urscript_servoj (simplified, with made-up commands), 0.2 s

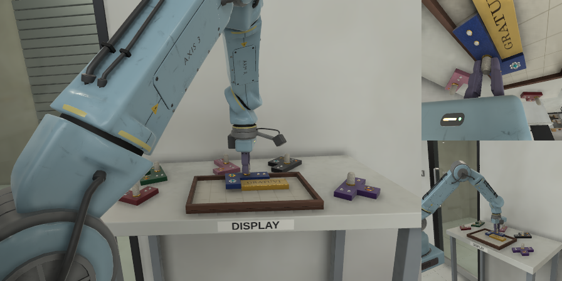R joints 47 38 29 102 -38 54 -96, 517 -228 49, 0 0 -100, -97 24 0, 16. Torso joints 478. Camera -127 -174 284, 97 5 -23, 4 -100 -6
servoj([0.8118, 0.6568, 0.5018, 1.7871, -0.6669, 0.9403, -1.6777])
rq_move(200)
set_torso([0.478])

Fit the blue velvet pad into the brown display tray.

servoj([0.8100, 0.6638, 0.4978, 1.7881, -0.6688, 0.9310, -1.6721])
rq_move(233)
